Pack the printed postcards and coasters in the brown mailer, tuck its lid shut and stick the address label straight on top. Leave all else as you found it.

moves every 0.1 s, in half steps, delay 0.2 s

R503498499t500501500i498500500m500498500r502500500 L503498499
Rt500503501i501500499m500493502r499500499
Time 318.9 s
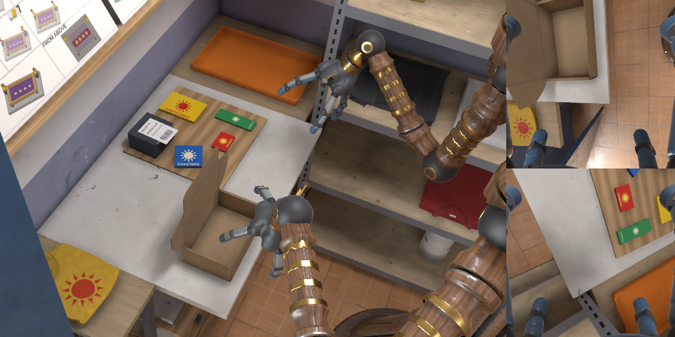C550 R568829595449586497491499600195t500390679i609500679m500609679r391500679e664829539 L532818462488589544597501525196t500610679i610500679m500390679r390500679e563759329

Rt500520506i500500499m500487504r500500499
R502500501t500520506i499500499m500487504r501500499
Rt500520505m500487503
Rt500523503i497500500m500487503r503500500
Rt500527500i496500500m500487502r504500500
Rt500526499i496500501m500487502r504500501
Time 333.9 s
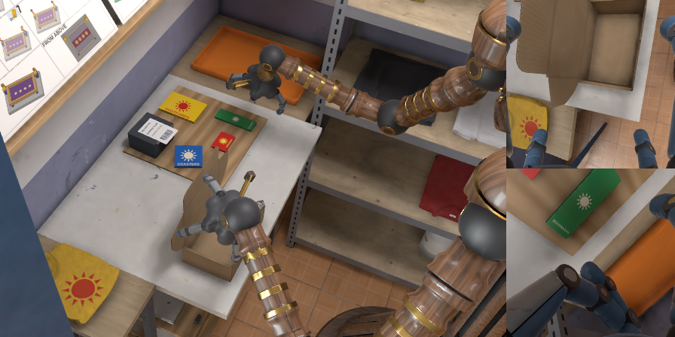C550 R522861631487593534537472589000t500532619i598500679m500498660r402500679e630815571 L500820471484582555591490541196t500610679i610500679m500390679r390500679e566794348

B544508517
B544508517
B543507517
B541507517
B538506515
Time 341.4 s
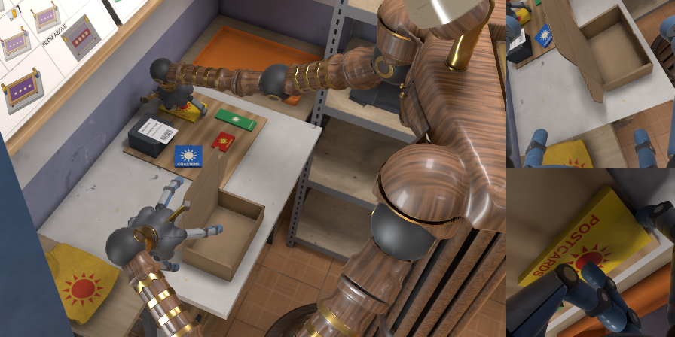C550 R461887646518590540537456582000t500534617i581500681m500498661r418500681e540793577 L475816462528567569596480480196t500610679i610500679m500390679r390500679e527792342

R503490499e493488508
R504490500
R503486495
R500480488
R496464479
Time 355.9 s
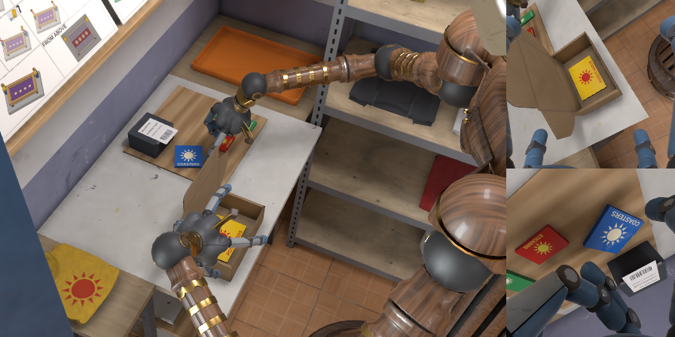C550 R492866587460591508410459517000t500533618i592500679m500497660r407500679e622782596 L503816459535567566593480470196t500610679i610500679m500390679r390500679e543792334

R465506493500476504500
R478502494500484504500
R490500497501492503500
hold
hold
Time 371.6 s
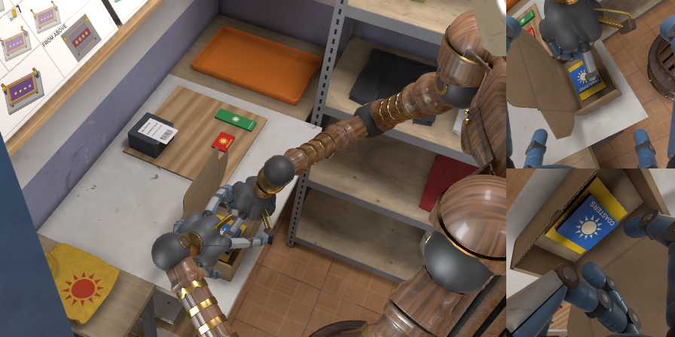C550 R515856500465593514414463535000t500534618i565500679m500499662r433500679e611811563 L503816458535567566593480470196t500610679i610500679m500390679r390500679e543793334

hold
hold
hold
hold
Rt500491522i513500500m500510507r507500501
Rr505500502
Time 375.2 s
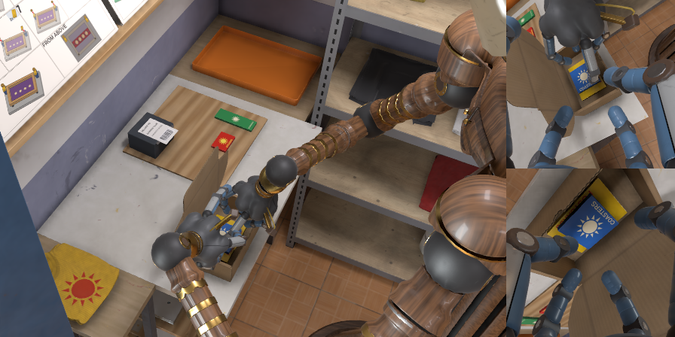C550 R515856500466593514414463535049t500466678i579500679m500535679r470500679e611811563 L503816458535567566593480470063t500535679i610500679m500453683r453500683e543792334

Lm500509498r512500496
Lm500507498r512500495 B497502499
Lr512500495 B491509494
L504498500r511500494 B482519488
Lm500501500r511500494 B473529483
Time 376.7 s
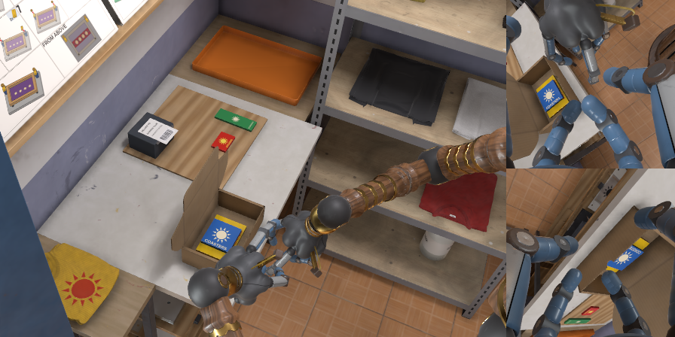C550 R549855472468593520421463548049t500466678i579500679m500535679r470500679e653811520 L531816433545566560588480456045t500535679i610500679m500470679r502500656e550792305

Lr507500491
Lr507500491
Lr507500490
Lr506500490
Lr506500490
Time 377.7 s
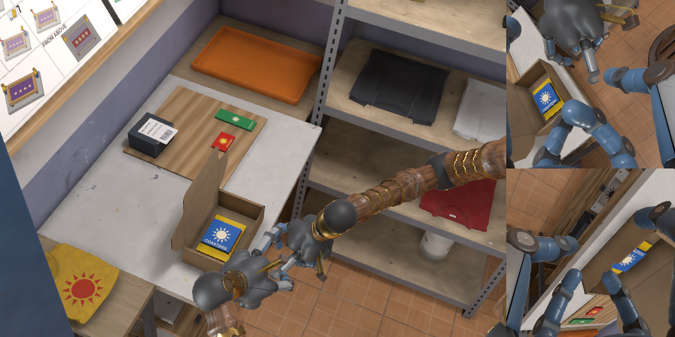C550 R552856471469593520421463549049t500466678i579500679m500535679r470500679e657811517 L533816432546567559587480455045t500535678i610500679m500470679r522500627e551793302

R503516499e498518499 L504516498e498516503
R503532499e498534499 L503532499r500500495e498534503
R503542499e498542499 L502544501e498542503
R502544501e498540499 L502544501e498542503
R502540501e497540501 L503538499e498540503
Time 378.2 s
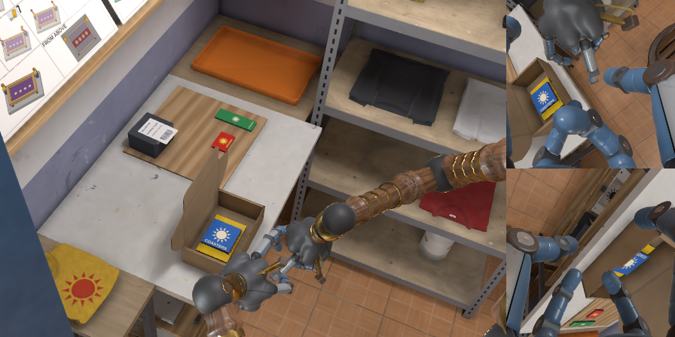C550 R552861471469593520421463549049t500466678i579500679m500535679r470500679e657817516 L533821432546567559587480455045t500535678i610500679m500470679r526500615e552799302

R503524499e495536501 L503524499e495532501
R503508499 Le493514500
L504500500
hold
hold
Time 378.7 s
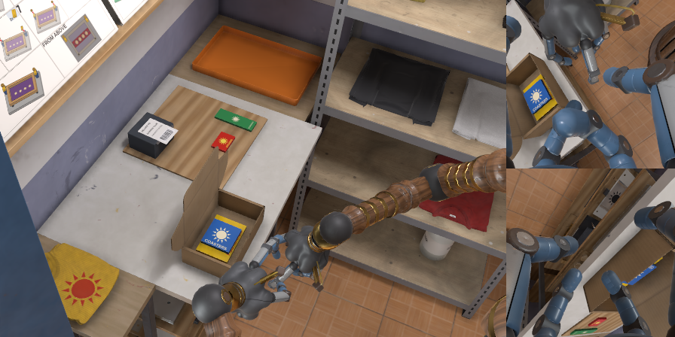C550 R551868471469593520421463549049t500466678i579500679m500535679r470500679e656824517 L533829432546567559587480455045t500535678i610500679m500470679r526500614e551806302

hold
Li499500499
Li487500504
Li487500504
Li487500503
Li487500503
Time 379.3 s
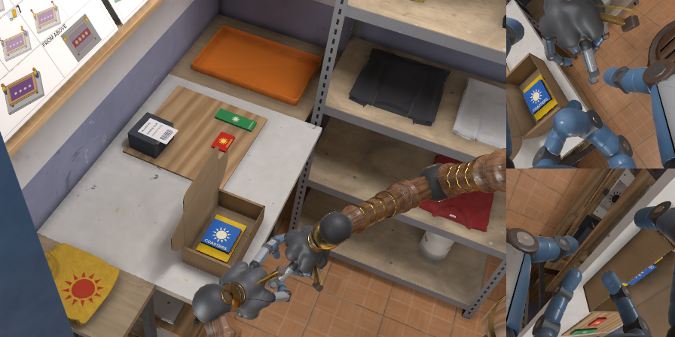C550 R551869471469593520421463549049t500466678i579500679m500535679r470500679e656824517 L533829432546567559587480455045t500535678i601500681m500470679r526500614e551806302

Li487500502
Li487500502
Li487500502
Li487500501
Li487500501
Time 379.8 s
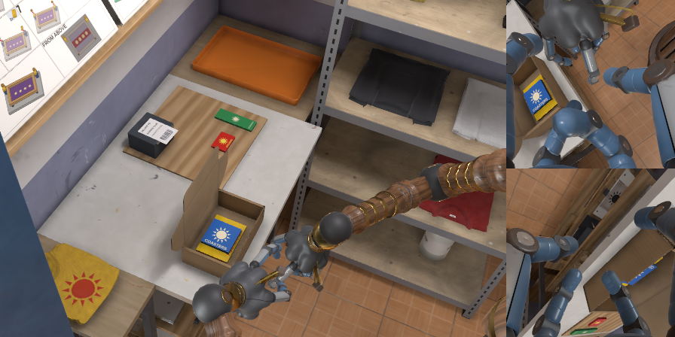C550 R551869471469593520421463549049t500466678i579500679m500535679r470500679e656824517 L533829432546567559587480455045t500535678i582500685m500470679r526500614e551806302

Li487500500
Li487500500
Ri487500500m500495500r505500500 Li487500499
Ri491500501r508500498 Li487500499
Ri495500503r512500495 Li487500498
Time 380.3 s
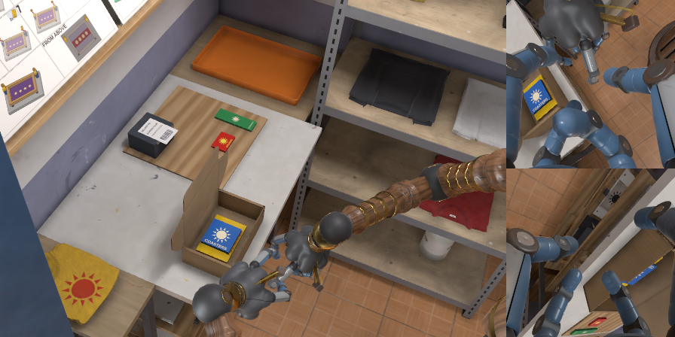C550 R551869471469593520421463549048t500466678i577500679m500534679r471500679e656824517 L533829432546567559587480455045t500535678i562500685m500470679r526500614e551806302

Ri487500499r512500494 Li487500498
Ri487500499r511500494 Li487500497
Ri487500499r511500494 Li487500497
Ri488500498r511500493 Li488500496
Ri488500498r510500493 Li488500496
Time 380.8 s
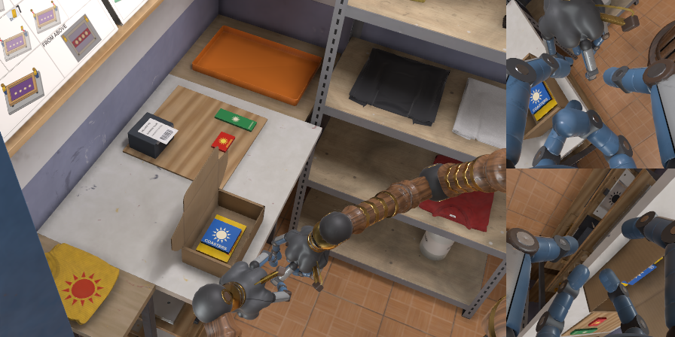C550 R551869471469593520421463549044t500466678i559500680m500530679r488500671e656824517 L533829432546567559587480455045t500535678i543500682m500470679r526500614e551806302

Ri488500497r510500492 Li488500496
Ri489500498r510500492 Li488500495
Ri490500498r509500492 Li488500495
Ri491500498r509500491 Li489500494
Ri491500498r509500491 Li489500494
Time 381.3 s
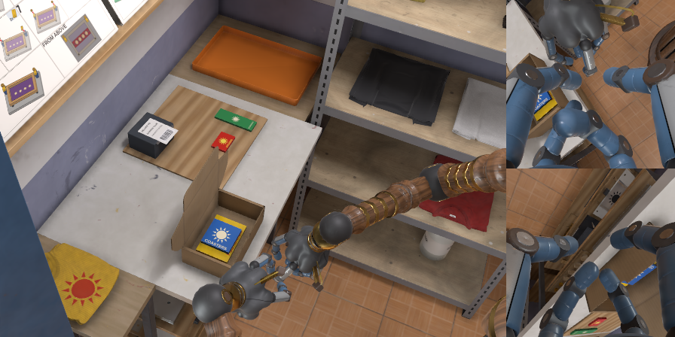C550 R551869471469593520421463549044t500466678i544500677m500530679r502500661e656824517 L533829432546567559587480455045t500535678i527500676m500470679r526500614e551806302

R503498502i492500498r508500491 L500498500i489500494
R497492512i492500498r508500491 L489498507499500502500i491500495
R489486528496498500500i492500498r507500490 L473498515497500505500i491500495
R480476551494496499500i492500498r507500490 L451498525492498509500i492500496
R473466572492496498500i492500498r507500490 L431500536489498512500i492500496e441452542
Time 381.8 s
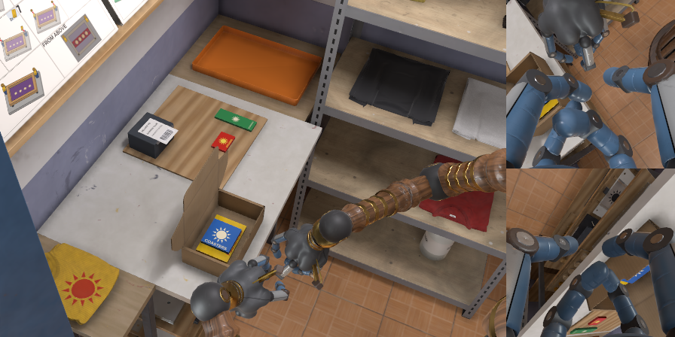C550 R551868472469593519421463549044t500466678i531500674m500530679r514500648e656824517 L531829433545567558587480455045t500535678i511500667m500470679r526500614e550805303

R468462581489496498500i492500498r506500490 L418498543488498514500i493500496e435444553
R466460584489494498500i492500498r506500490 L415498544489498515500i493500496e439444557
R465458586489494498500i492500497r505500490 L415498544489496515500i493500495e445446560
R464458583491496499500i492500497r504500491 L414498541488496516500i493500495e449444565
R464458583491496499500i492500496r503500492 L413496543488496516500i493500495e454444568
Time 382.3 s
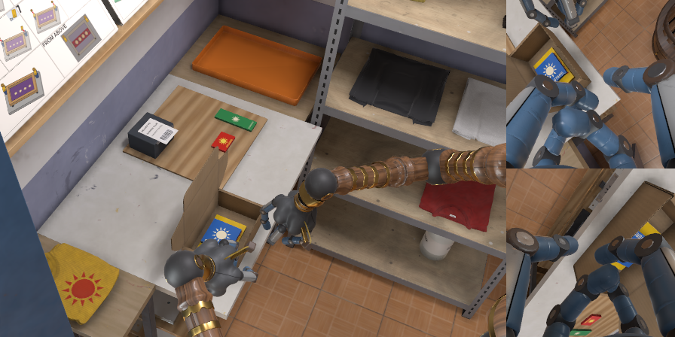C550 R541857495470595508418470548044t500466678i518500670m500530679r525500631e656815528 L507829445536578551590486458045t500535678i499500661m500470679r526500614e532789319

R466458584491494499500i492500496r501500494 L413496543488496516500i493500496e458444573
R466458584489494498500i492500496r500500495 L413498543490496517500i493500496e462446578
R466458584489494498500i493500496r500500495 L413498543490496517500i493500495
R466458584491496499500i493500496r500500495 L415498539488498516500i493500495
R464460583491496499500i493500496r500500495 L422498536488498516500t500497499i494500495
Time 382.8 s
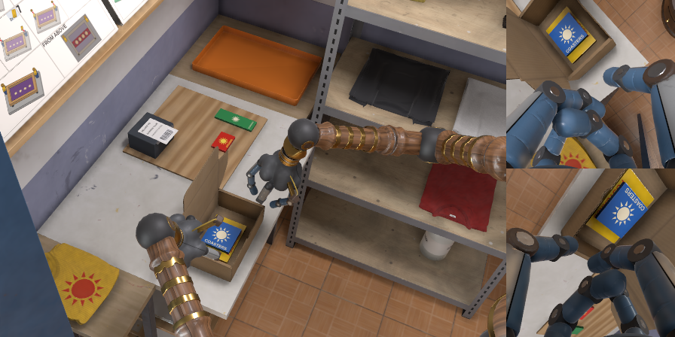C550 R532847516472596499415476547044t500466678i508500666m500530679r527500621e652806536 L485830456525587543592493461045t500535678i489500655m500470679r526500614e523777335

R460460581489494498500i493500497e456444528 L443498527492496514500t500496497
R457462579486494497500i493500496r499500496e446438526 L463498516494496510500t500496497
R451466573482492495500i493500496e432436518 L481498505t500497498
R448470567481492494500i493500496 Lt500498499
R451472557482492495500i493500495
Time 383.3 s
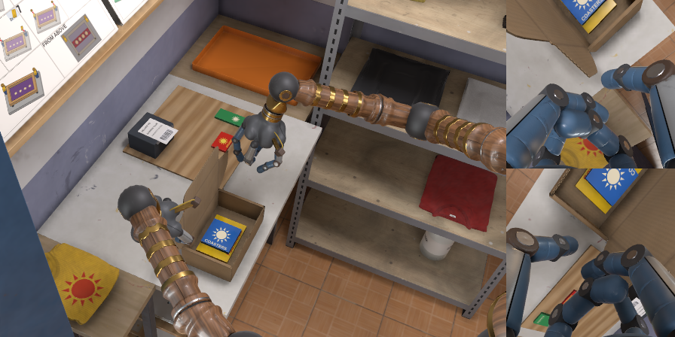C550 R521837540476596485412485544044t500466678i498500660m500530679r526500615e642792544 L468830465516592536593499463041t500531676i485500652m500470679r525500613e519766354

R456476549482492495500i493500495
R462480543485494494500i493500495
R469484533489496496500i493500495
R479488525492496498500t500502499i494500496
R491492511t500504497
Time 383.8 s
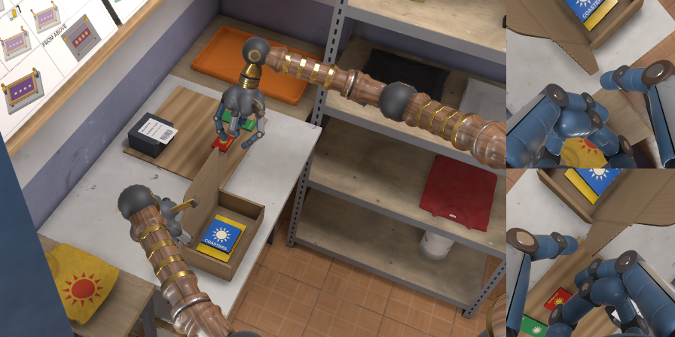C550 R507831555485592465408499539044t500465679i487500653m500530679r526500613e617772543 L468830465515592536593500463040t500529675i485500652m500470679r525500613e519766354

R500496500t500504497i497500497
R504498498
Rt500502499
hold
hold
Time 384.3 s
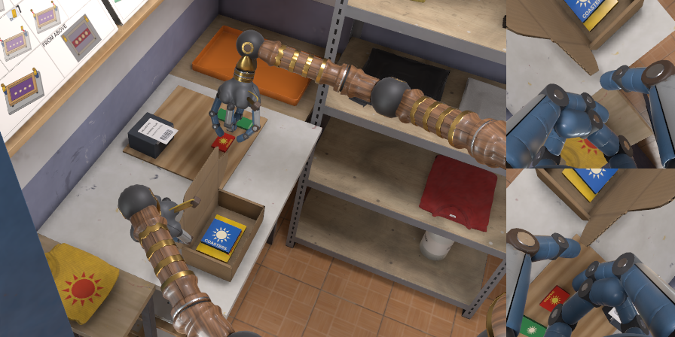C550 R506830557485592464407500538040t500470675i485500651m500530679r525500613e614770543 L468830464515592536593500463040t500529675i485500652m500470679r525500613e519766354

R501498494 L500498496
R501496491 L500498493
R502496492
hold
hold
hold
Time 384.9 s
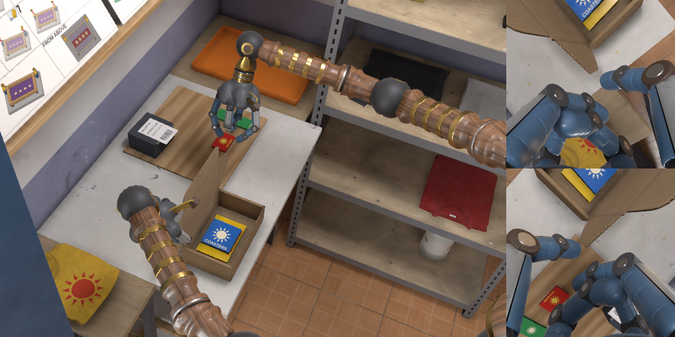C550 R506830556485592464407500538039t500471675i485500651m500530679r525500613e614770543 L467830464515592536593500463040t500529675i485500652m500470679r525500613e519766353

R501504494 L503504502
R501514491 L504514505500502500500
R499528486 L508528509
R498536483 L510538515502502501500e506510529
R498540483t500499500 L511542518
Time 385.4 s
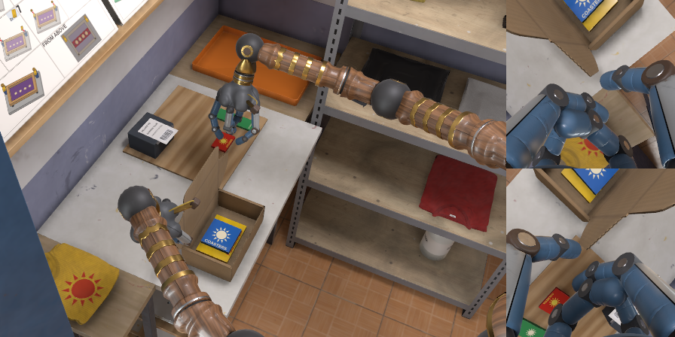C550 R505833556485592464407500538039t500471675i485500651m500530679r525500613e614771542 L468832465515592536593500462040t500529675i485500652m500470679r525500613e520767355

R498540483 L508538514
R498534483e483504486 L509534512500502500500
R498528483 L507528508
R500518488 L506520506
R502510489 L505512503
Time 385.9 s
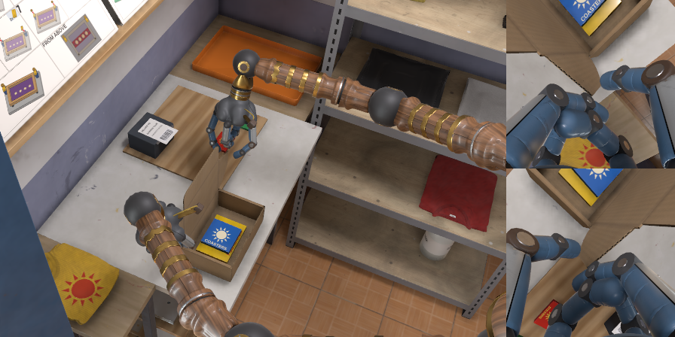C550 R504844552485592464407500538040t500470675i485500651m500530679r525500613e613776539 L470844470516592536592499461040t500529675i485500652m500470679r525500613e522771361

R501502494
hold
Ri497500497
Ri495500495
Ri494500494 Lt500494503m500505500
Ri496500496 Lt500495504m500510497
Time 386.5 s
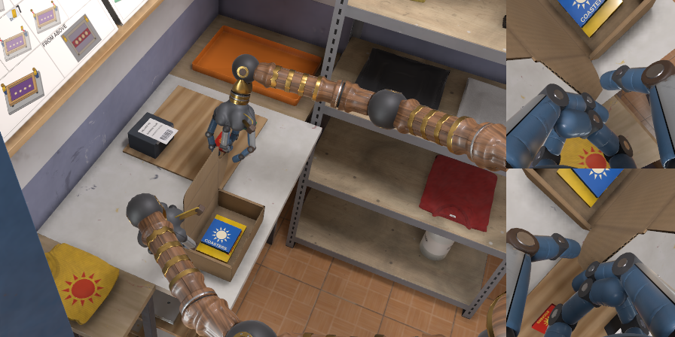C550 R504846551485592464407500538040t500470675i485500651m500530679r525500613e613777538 L470846471516592536592500461040t500529675i485500652m500470679r525500613e523772362

Ri498500498 Lt500495504m500512495
Ri498500499 Lt500495503m500512494
Ri498500499 Lt500494502m500511494
Lt500491499m500510494
Ri497500497 Lt500487496m500510495
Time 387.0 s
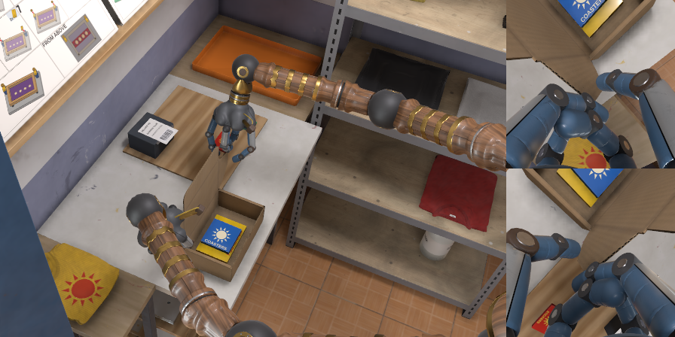C550 R504846551485592464407500538040t500470675i484500651m500530679r525500613e613777538 L470846471516592536592500461016t500521681i485500652m500485673r525500613e523772362

Ri496500495 Lt500487495m500509495
Ri494500493 Lt500491496m500508496
Ri497500497 Lt500489494m500509495
Ri498500499 Lt500488493
Lt500487492
Ri498500499 Lt500486492
Rt500507502i498500498m500495500 L502498497t500485491m500509494
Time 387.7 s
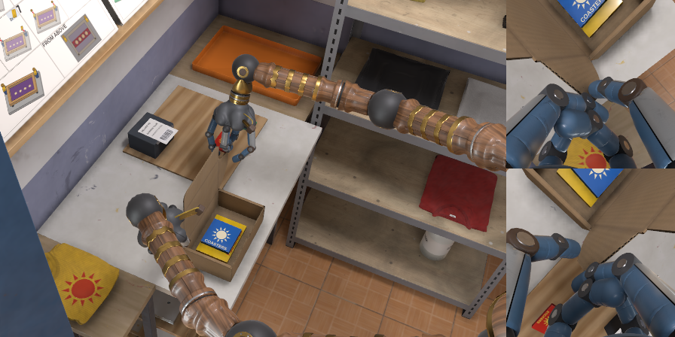C550 R504846551485592464407500538040t500470675i484500651m500530679r525500613e613777538 L470846471516592536592500461000t500510678i485500652m500492670r525500613e523772362

Rt500505504m500491497
Rt500505504i497500497m500488495
Rt500505503m500488494
Rt500505502i498500498m500489494
Rt500508500m500490494
Rt500512497m500491495
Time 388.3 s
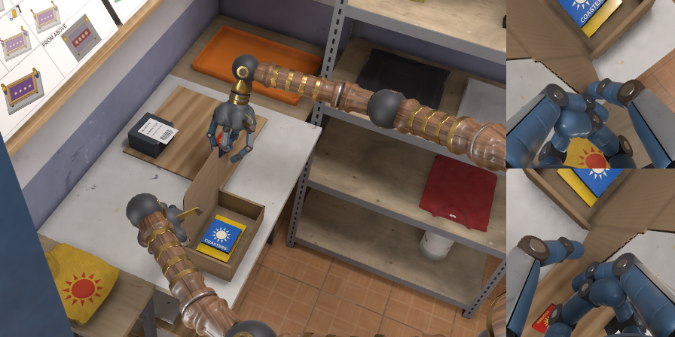C550 R504846551485592464407500538022t500476680i484500651m500518675r525500613e613777538 L470846471516592536592500461000t500508678i485500652m500491670r525500613e523772362

Rt500514495m500492496
Rm500492496
Rt500509495i497500497m500492496
Rt500511494i496500496
Rt500513492i497500497
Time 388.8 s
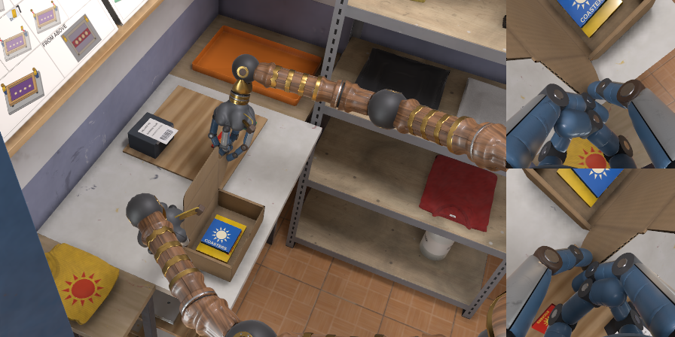C550 R504846551485592464407500538000t500490678i484500651m500508670r525500613e613777538 L470846471516592536592500461000t500508678i485500652m500491670r525500613e523772362

Rt500514492i498500498m500492495
Rt500514492
R505496496500506500500 L505498496500494500500
R508498493500512500500 L510498494500488500500
R515498490498520499500 L516498493501478498500
R520498486497528498500 L520498493502470497500
R521498484497534498500 L525498493503466495500e504516470
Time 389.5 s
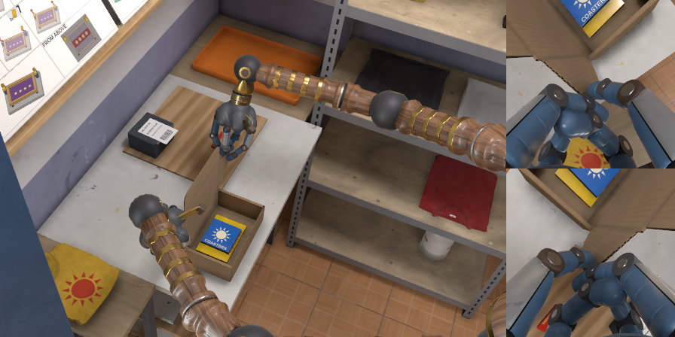C550 R505846550483592465411501546000t500492678i484500651m500509670r525500613e617780539 L472846471513592537595499470000t500508678i485500652m500491670r525500613e523774358

R519498483497536498500 L526498494503466495500
R518498480497536498500 L525498496503466495500
R517500478497536498500e531530499 L524500498503464495500
R516500477495536497500e529526498 L527500502505464496500
R516498477494534499500 L528500504505464496500
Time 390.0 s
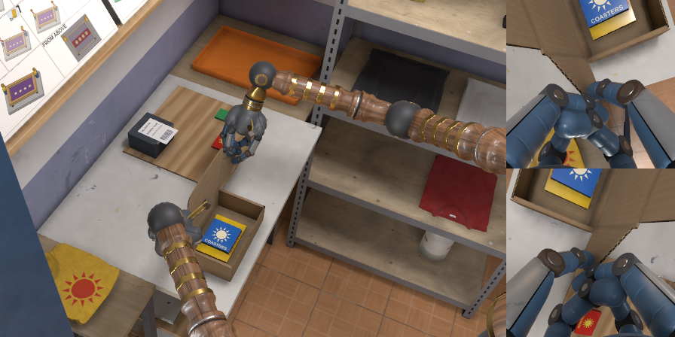C550 R509846548475592469429504571000t500493678i484500651m500509670r525500613e627788541 L477846469505591541600495499000t500508678i485500652m500491670r525500613e524778349

R514498476494534499500 L526500503506464494500
R512500475494536499500 L525500505507466495500e510520490
R510500474493536500500 L525500505506466497500
R510500474493534500500 L525500505506464497500
R510500474493534500500 L526502508508464498500
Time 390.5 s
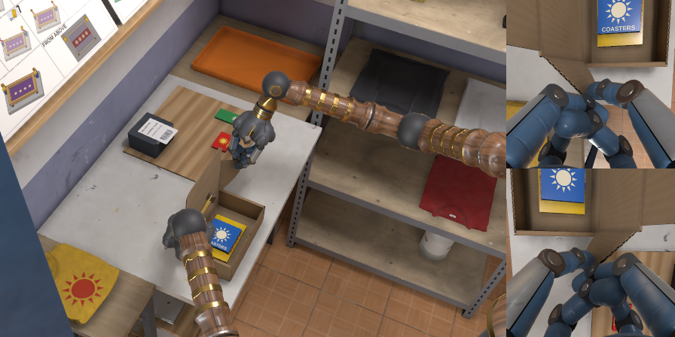C550 R513846542465590475461510591000t500493678i484500651m500509670r525500613e639799538 L483846471493589545593489536000t500507677i485500652m500491670r525500613e527786341

R509500473492536502500 L525502509510466499500
R508502474492536502500e520532477 L522502510511466497500e521532500
R506502473492534502500e517530478 L522502510511466497500e520532505
R504502472493534505500e514534471 L521502512512466500500e524536507
R503502474493534505500 L521502512512466500500e526538510
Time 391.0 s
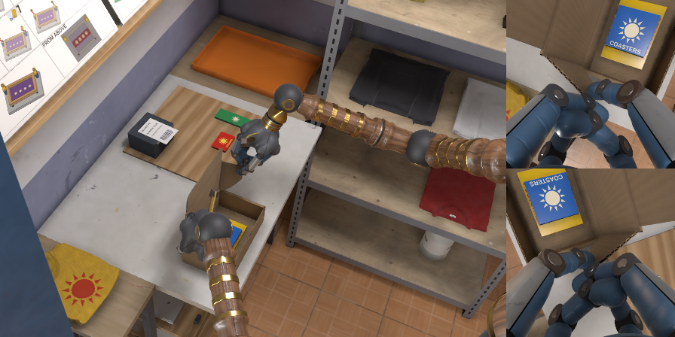C550 R515847537457588481490516598000t500493678i484500651m500509670r525500613e645807533 L488847473482586548577482561000t500507677i485500652m500491670r525500613e532793340

R502502473490534506500 L520502514512466500500e529538514
R501502475490534506500 L517502514512466503500e530538520
R501502475492534507500 L516502516512466503500e532540521
R501504475492532509500 L515504513514470503500
R506508478497526514500 L518510508515476511500e555558513
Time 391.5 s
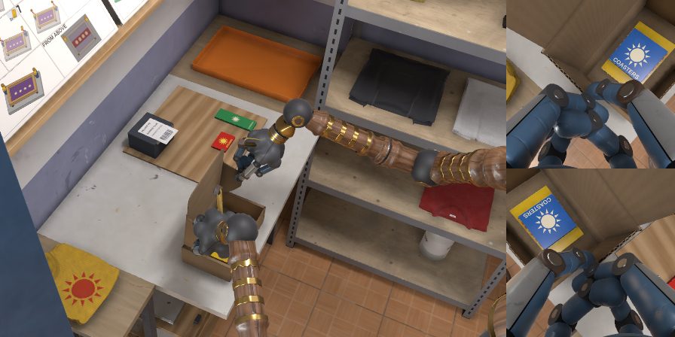C550 R515847531447584490524526593000t500493678i484500651m500509670r525500613e651820521 L492847478465580549551473581000t500508678i485500652m500492670r525500613e541806343

R512514479500516516500 L521514503516484516500e579574504
R520520481503508523500 L524520495518494524500e600586490
R523524483507502527500 L525526489519502532500e617588477
R525528484508498530500 L526528487518504533500e617576473
R524530486509496528500 L524530486518506533500e608560472
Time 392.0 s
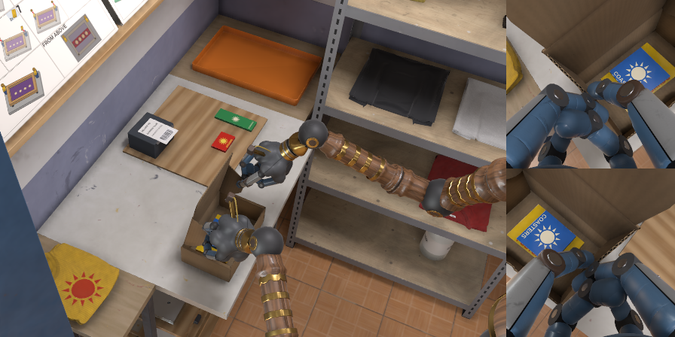C550 R517850527433574498532532589000t500493678i484500651m500509670r525500613e658830507 L497850479449567554546467583000t500508678i485500652m500492669r525500613e557821342

R520530489510496527500 L520530489517508531500e598548473
R518528489508496526500 L518528489515506530500e592538481
R515528490507496525500 L517528491515508530500e582530485
R514528492507494525500 L516528493515510530500e572522486
R513528494508492523500e472502403 L514528492514512529500e563518490
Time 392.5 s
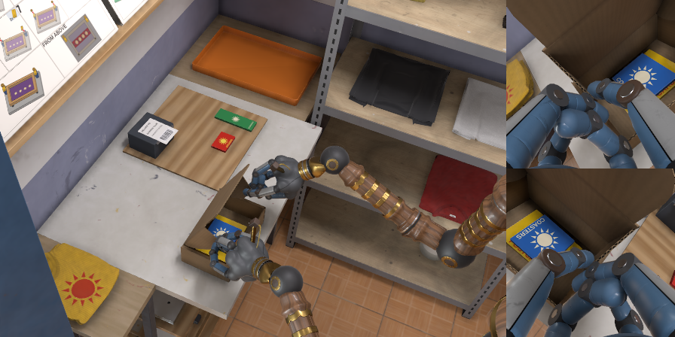C550 R523857525415553501520531593000t500492678i484500651m500509670r525500613e665844465 L502857476437538568561470574000t500508678i485500652m500492669r525500613e589838334

R513530494508490523500e485498438 L512530491514514529500e558516496
R512528495507492520500 L511526493511512525500e549512503
R508520498505494515500 L509518496508508518500
R505512499504496509500 L505510499505506512500
R504506498 L504504498t500499498
